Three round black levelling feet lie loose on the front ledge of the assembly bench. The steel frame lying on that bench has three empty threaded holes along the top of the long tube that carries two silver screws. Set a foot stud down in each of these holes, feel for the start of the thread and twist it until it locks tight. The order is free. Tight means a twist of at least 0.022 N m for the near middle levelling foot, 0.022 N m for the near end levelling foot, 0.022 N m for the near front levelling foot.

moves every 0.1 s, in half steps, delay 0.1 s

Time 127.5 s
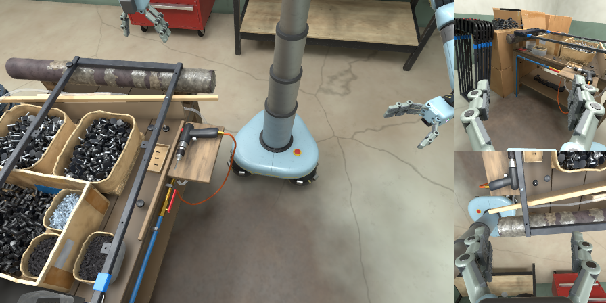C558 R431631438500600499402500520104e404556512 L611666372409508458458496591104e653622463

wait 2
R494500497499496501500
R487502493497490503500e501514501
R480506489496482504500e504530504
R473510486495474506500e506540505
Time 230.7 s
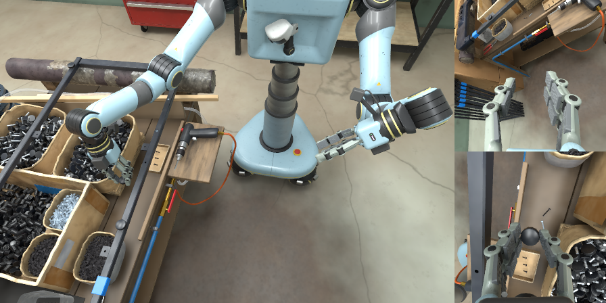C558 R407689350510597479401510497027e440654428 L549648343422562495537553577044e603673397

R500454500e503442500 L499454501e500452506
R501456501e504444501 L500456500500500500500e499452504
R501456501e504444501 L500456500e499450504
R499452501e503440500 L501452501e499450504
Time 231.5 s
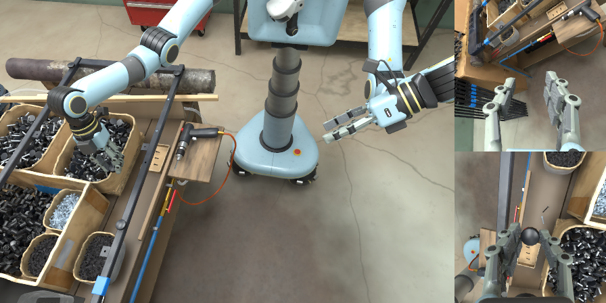C558 R407671350510597479401510497027e441633429 L549630343422562495537553576044e603655399

R499454501500500500500e503442500 L501454501e500452503
R501456501e503444500 L501456501e500454503
R501458501e503446500 L500458500e499456504
R501462501e503448500 L500462500e500458506
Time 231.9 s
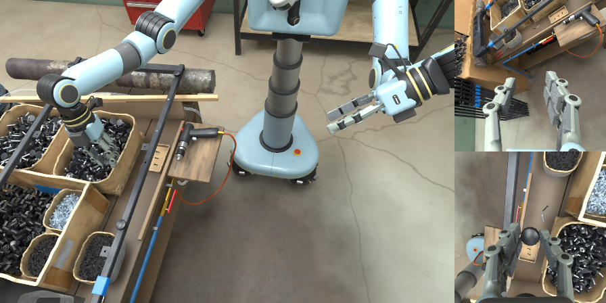C558 R407662350510597479401510497027e442621429 L549621343422562494537553576044e603645399

R499472501e501454501 L499472501e502466507
R499484501 L500486503
R501496501
hold
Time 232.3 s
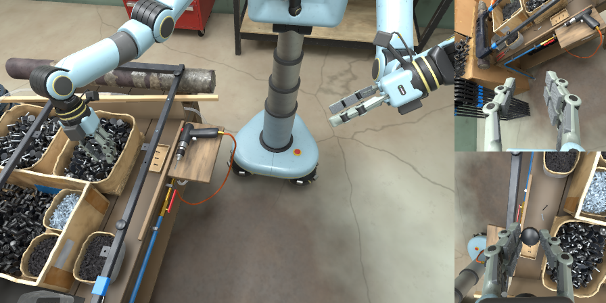C558 R406658350510597479401510497027e442612429 L549617343422562494537553576044e603638401

hold
hold
hold
R526514516500494500500 L500498500
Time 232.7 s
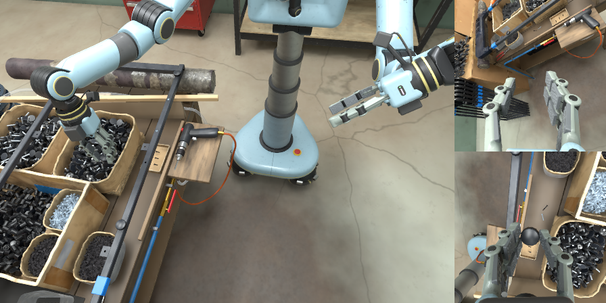C558 R407658350510597479401510497027e442613429 L549617343422562494537553576044e603638401

R552532532500486500500
R571546544501482499500
R578550548501478499500
R574550544503478497500
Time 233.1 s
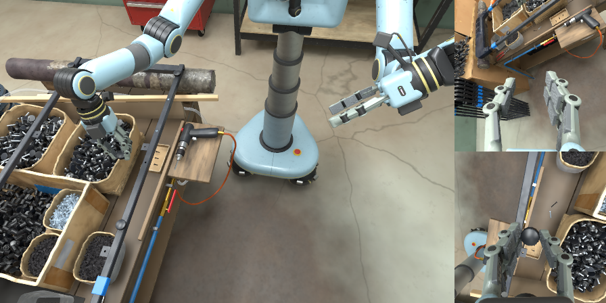C558 R419666358512597481401509486027e445635437 L548617343422562495537553576044e603638401

R546534529 L501498501
hold
hold
hold
